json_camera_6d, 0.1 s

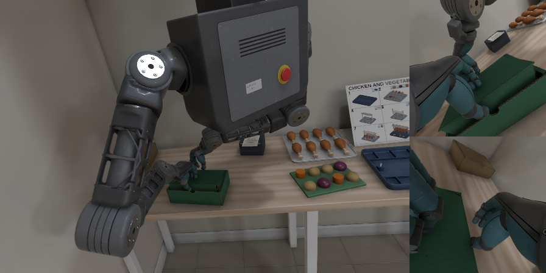R -23 146 1153, 13 86 49, -64 -30 70, 29, tips 14 25 124, 24 69 125, 7 70 126, -10 40 66. L -53 184 1020, 29 69 67, -30 73 -62, 46, tips 15 -13 124, 21 -73 125, 4 -74 125, -13 -71 121. Base. Camera 680, -18 -89 -42
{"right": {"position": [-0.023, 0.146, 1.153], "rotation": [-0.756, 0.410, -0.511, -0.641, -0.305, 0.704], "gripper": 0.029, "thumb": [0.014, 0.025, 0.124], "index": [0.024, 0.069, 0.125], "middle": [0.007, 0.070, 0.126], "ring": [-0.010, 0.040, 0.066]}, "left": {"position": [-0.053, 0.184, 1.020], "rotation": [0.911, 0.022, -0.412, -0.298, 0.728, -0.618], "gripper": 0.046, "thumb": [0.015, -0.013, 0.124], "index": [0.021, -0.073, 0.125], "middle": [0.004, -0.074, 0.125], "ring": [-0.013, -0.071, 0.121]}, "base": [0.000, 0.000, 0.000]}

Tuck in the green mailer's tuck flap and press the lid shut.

{"right": {"position": [-0.024, 0.148, 1.149], "rotation": [-0.741, 0.409, -0.533, -0.664, -0.321, 0.676], "gripper": 0.035, "thumb": [0.023, 0.019, 0.126], "index": [0.024, 0.069, 0.125], "middle": [0.006, 0.069, 0.125], "ring": [-0.010, 0.040, 0.066]}, "left": {"position": [-0.052, 0.177, 1.021], "rotation": [0.909, 0.014, -0.416, -0.302, 0.711, -0.635], "gripper": 0.030, "thumb": [0.016, -0.026, 0.123], "index": [0.021, -0.072, 0.125], "middle": [0.004, -0.074, 0.125], "ring": [-0.013, -0.072, 0.121]}, "base": [0.000, 0.000, 0.000]}
